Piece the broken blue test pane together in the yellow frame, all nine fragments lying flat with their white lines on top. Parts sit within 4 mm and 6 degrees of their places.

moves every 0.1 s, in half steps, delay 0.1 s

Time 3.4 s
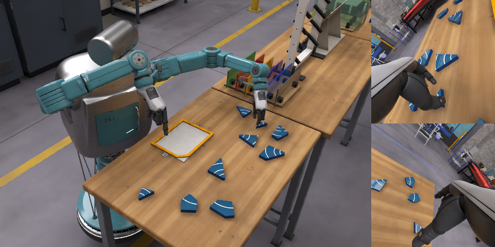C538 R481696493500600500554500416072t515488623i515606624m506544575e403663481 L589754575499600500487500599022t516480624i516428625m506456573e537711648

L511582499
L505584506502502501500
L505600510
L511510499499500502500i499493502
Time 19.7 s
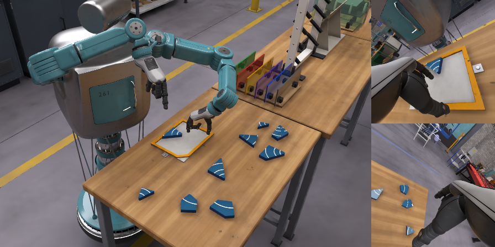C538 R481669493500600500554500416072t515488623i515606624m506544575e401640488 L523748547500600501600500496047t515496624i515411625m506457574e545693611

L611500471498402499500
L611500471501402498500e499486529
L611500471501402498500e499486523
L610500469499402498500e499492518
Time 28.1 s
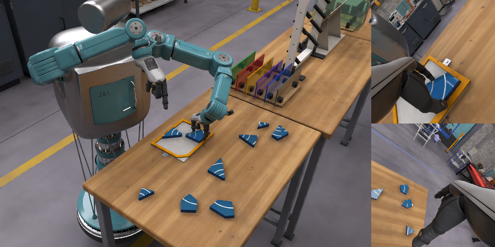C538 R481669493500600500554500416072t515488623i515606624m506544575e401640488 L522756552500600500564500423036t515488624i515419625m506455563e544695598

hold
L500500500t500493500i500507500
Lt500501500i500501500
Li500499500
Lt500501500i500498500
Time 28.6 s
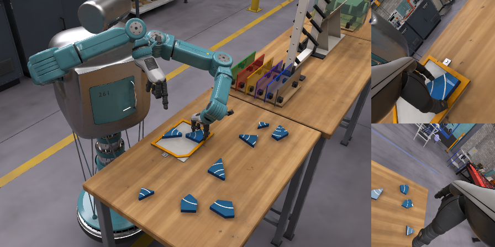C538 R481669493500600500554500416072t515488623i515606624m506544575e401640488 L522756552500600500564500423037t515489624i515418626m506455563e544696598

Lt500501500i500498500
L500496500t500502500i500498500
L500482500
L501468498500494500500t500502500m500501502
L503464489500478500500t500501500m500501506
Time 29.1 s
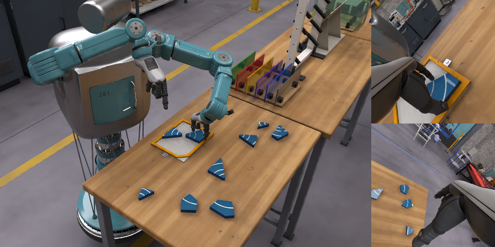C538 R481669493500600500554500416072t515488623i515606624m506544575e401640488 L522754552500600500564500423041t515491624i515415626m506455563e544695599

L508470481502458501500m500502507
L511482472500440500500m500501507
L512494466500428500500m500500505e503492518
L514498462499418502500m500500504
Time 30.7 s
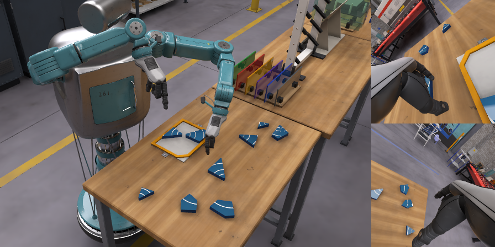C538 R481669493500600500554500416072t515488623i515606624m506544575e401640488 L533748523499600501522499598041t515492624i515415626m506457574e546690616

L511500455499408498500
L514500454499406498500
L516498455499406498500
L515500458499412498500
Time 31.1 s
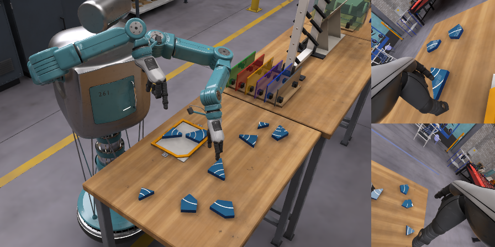C538 R481669493500600500554500416072t515488623i515606624m506544575e401639488 L535748514499600501459499591041t515492624i515415626m506457574e545695607

L512500462499420498500
L510502467501430496500e474514419
L508504473501440496500e474508427
L506508479501454498500e478502443
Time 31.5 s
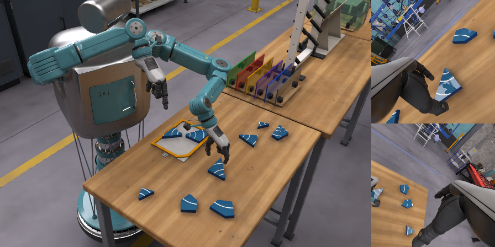C538 R481669493500600500554500416072t515488623i515606624m506544575e401639488 L538749506499600500415499553041t515491624i515415626m506457574e541700590

L505516485501468498500e483502459
L502514492501482498500
hold
L500500500500498500500
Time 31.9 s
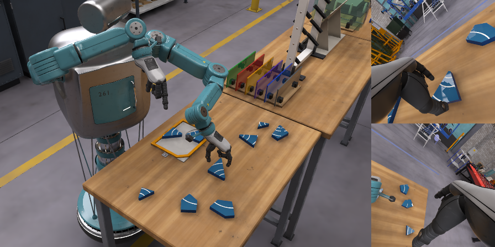C538 R481669493500600500554500416072t515488623i515606624m506544575e401640488 L539751503500600500405500530041t515491624i515415626m506457574e537700581

hold
hold
L498510499
L498520499
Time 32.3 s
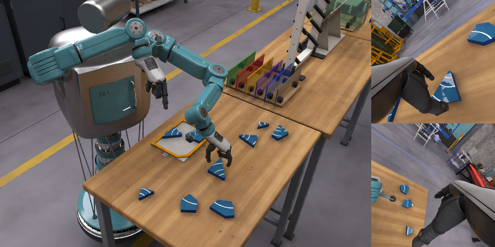C538 R481669493500600500554500416072t515488623i515606624m506544575e401639488 L539751503500600500404500529041t515491624i515415626m506457574e537700581

L500526500
L500524500
L500520500
L500516500
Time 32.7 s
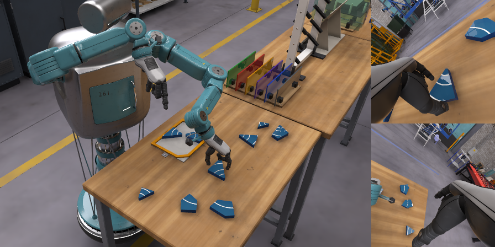C538 R481669493500600500554500416072t515488623i515606624m506544575e401639488 L539756503500600500404500529041t515491624i515415626m506457574e536702581

hold
L500504500
hold
Lt500495500i500505500
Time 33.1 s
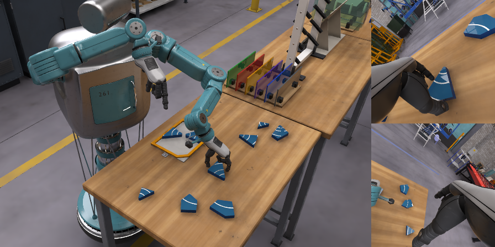C538 R481669493500600500554500416072t515488623i515606624m506544575e401639488 L539758503500600500404500529041t515491624i515415626m506457574e536703581

Lt500489500i500511500
Lt500494500i500507500
Lt500496500
Lt500492499i501506499m500500497
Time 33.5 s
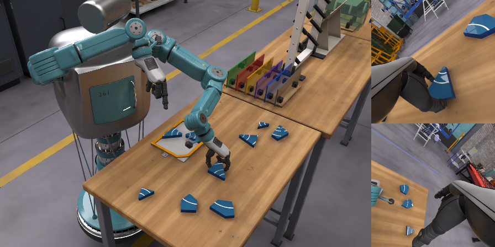C538 R481669493500600500554500416072t515488623i515606624m506544575e401639488 L539758503500600500404500529031t515485624i515422626m506457574e536703581

Lt500488498i501511498
Lm500500497
Lt501486498i501514498m500500497
Lm500500497
Lm500500497
Lm500500497
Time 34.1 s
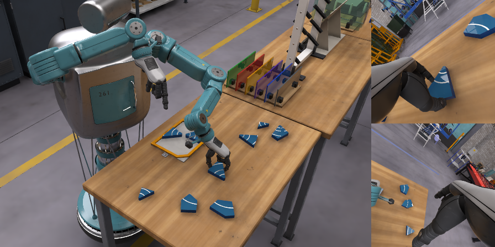C538 R481669493500600500554500416072t515488623i515606624m506544575e401639488 L539758503500600500404500529028t515483624i515424625m506457569e536703581

L500496500
L500482500m500500497
L499464502500504500500
L494454506500520500500
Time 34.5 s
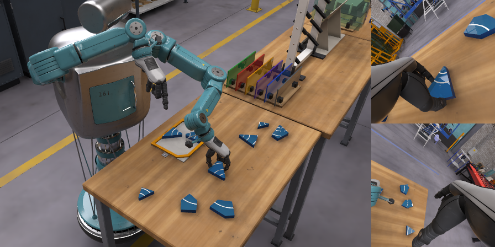C538 R481669493500600500554500416072t515488623i515606624m506544575e401640488 L539757503500600500404500529028t515483624i515424625m506457566e536703581

L489454515500538500500m500499498
L482466524500558500500e532472560
L479482529500572500500e532474574
L475496534502586501500e527478583
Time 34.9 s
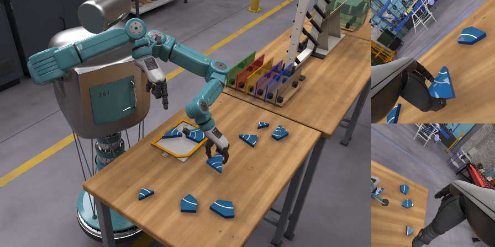C538 R481669493500600500554500416072t515488623i515606624m506544575e401640488 L537748506500600500415500552028t515483624i515423625m506456563e541698588

L472498536501594502500e522478586
L470500537499596502500e515476580
L470500537499596502500
L472500536499596502500
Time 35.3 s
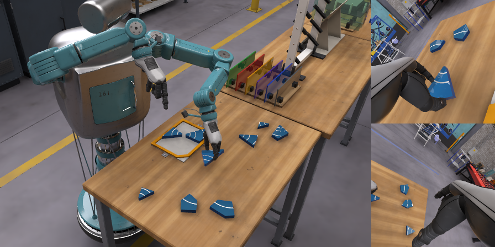C538 R481669493500600500554500416072t515488623i515606624m506544575e401639488 L531748513500600501463499593028t515483624i515424625m506456563e545694605

L473498534499594502500
L473498534499592502500
L472500536499592502500
L472500536499594502500
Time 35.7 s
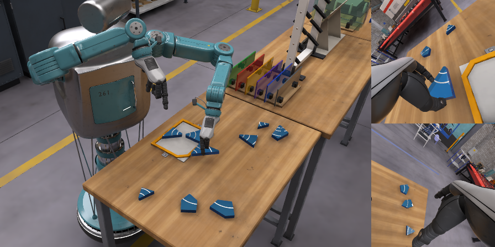C538 R481669493500600500554500416072t515488623i515606624m506544575e401639488 L525747520501600501529499596028t515483624i515424625m506456563e546690613

L471500535501596502500
L471500535501598502500
L469500534502596501500e497506455
L471500535502590501500e496504453
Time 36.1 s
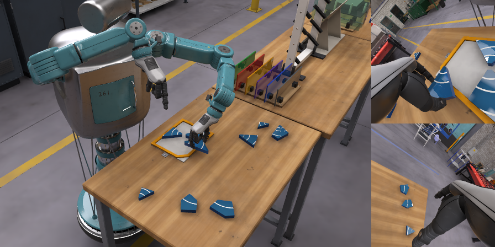C538 R481669493500600500554500416072t515488623i515606624m506544575e401639488 L520747528500600500583500556028t515483624i515424625m506456563e545692609

L474500532502584501500e495502455
L477502527502574501500
L483506522502562501500
L487514517502546501500
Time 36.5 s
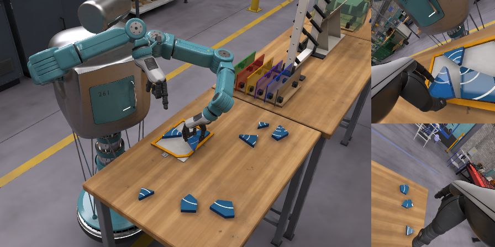C538 R481669493500600500554500416072t515488623i515606624m506544575e401639488 L514748534500600499600500499028t515483624i515424625m506456563e545693600

L490520514502532501500
L493516508502518501500
hold
hold
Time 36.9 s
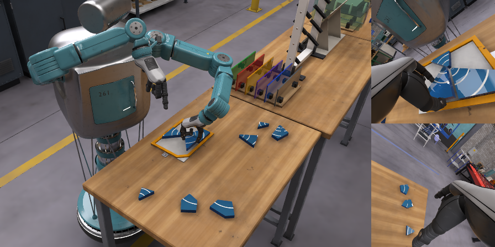C538 R481669493500600500554500416072t515488623i515606624m506544575e401639488 L512751537500600500597500474028t515483624i515424625m506456563e543695596

hold
L500500500
L498502501
L498504501
L499508502
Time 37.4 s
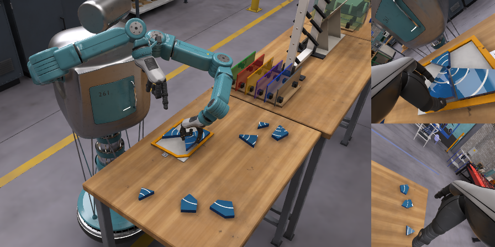C538 R481669493500600500554500416072t515488623i515606624m506544575e401639488 L512751537500600500596500474028t515483624i515424625m506456563e543695596

L500510500
L500510500
L500510500
L500510500
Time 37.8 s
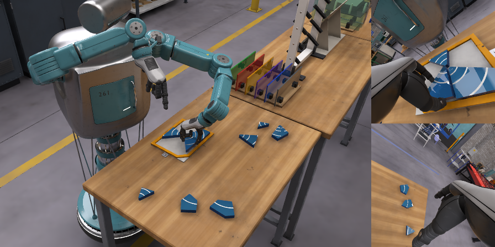C538 R481669493500600500554500416072t515488623i515606624m506544575e401639488 L512753537500600501597501474028t515483624i515424625m506456563e543696596

L500510500
L502508501
L504506499
L504504499
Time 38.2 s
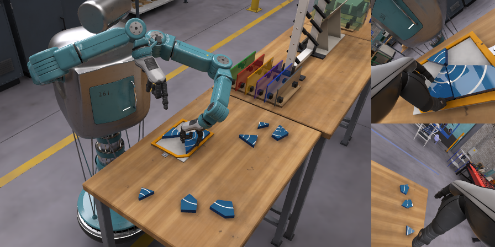C538 R481669493500600500554500416072t515488623i515606624m506544575e401639488 L512755537500600500597501474028t515483624i515424625m506456563e543697596

hold
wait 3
L502500501t500490499i501510499
Lt500497500i500503500
Lt500501500i500499500
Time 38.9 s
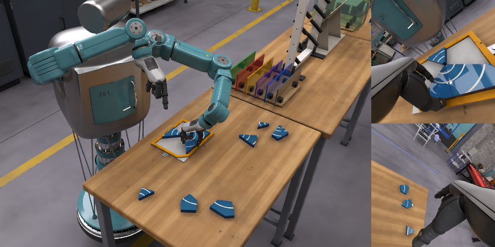C538 R481669493500600500554500416072t515488623i515606624m506544575e401639488 L512756537500600500596500474029t515483624i515423625m506456563e543697596

Lt500501500
Lt500502500i500499500
Lt500503500i500498500
Li500498500
hold
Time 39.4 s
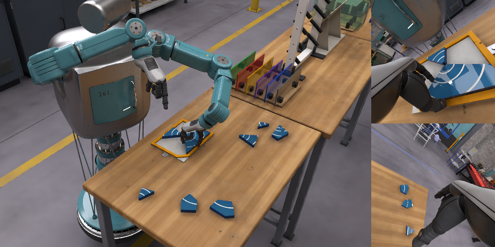C538 R481669493500600500554500416072t515488623i515606624m506544575e401639488 L513756537500600500597500474033t515486624i514420626m506456563e543697596

Lm500501505
Lm500502507
Li501500500m500501508
Lm500500506
L500498500m500499504
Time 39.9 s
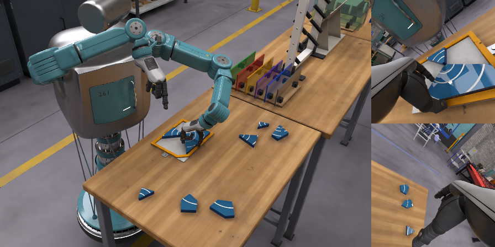C538 R481669493500600500554500416072t515488623i515606624m506544575e401639488 L513756537500600500597500474034t515487624i515419626m506457570e543697596

L500484500
L506468502498496499500t501503500i500497500
L527464506498480499500t501505500i500495500m500500501
L553468512500460500500t500504500
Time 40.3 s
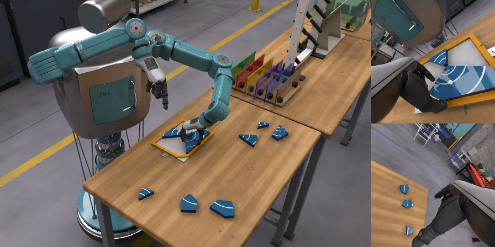C538 R481669493500600500554500416072t515488623i515606624m506544575e401639488 L513753537500600500597500475035t515488624i515419626m506456574e543696596

L576480517500442500500e513476567
L594492520500430500500e510476578
L609498525500420500500
L619500528500412500500
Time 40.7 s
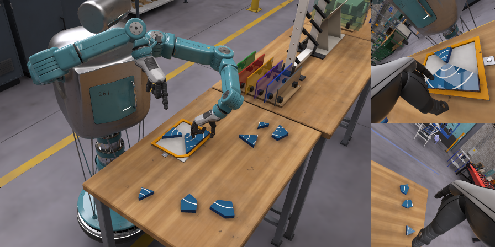C538 R481669493500600500554500416072t515488623i515606624m506544575e401639488 L527748541500600500599500512041t515491624i515415626m506457574e546691609

L623500529500408500500
L623500529500408500500
L623500529498408499500
L625498528499406498500
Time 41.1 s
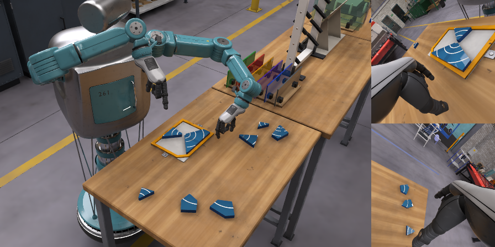C538 R481669493500600500554500416072t515488623i515606624m506544575e401639488 L552748547499600501571500570041t515491624i515415626m506457574e545688625

L625500528501406498500
L623500527500408500500
L621500528498408499500
L620500526499410498500
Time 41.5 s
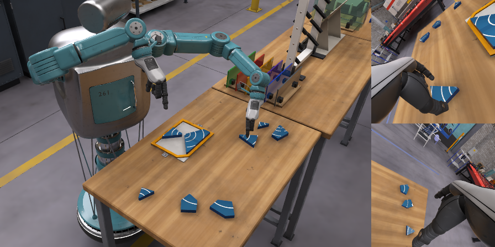C538 R481669493500600500554500416072t515488623i515606624m506544575e401639488 L578748553499600500512500599041t515491624i515415626m506457574e543686632

L611500526501416498500e505492489
L600502520501424498500
L587502516501434498500
L571506513501446498500
